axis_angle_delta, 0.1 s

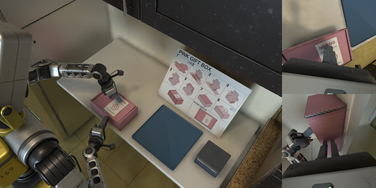R 376 -36 851, 88 46 -11, -10 -5 -99, 12. L 492 -26 897, 15 -40 -90, -53 -80 27, 0. Base. Camera 42 -587 1904, 44 40 -80, 67 -75 0

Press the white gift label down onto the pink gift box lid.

right position: 0.1 0.0 0.0; rotation: -0.37 0.61 -0.70 0.3; gripper: 1.2
left position: -2.3 0.1 -0.5; rotation: 0.23 0.96 -0.16 0.8; gripper: 0.2
base: 0.0 0.0 0.0
